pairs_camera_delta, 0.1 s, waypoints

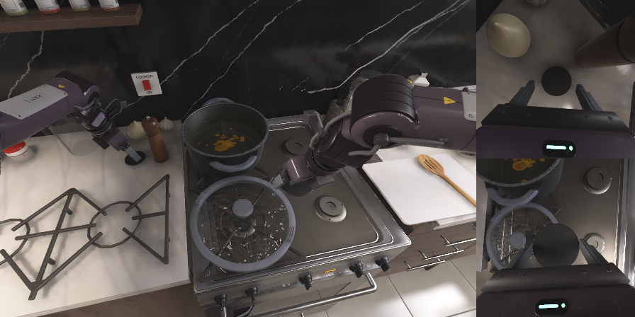R 142 48 551, -15 36 92, 94 -24 24, 94. L -371 -24 765, 18 52 84, 77 46 -45, 84. Base. Head 0 46. Camera 1487, 0 -70 -72

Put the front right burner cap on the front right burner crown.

R: position x=+0 y=+0 z=+0 rotation rx=+0.2 ry=+0.5 rz=+0.1 grip=-14 | L: position x=+6 y=+17 z=+23 rotation rx=+0.4 ry=+0.0 rz=-0.2 | base forward=+0 left=+0 turn_left=+0.0 | head pan=+0.2 tilt=+0.0
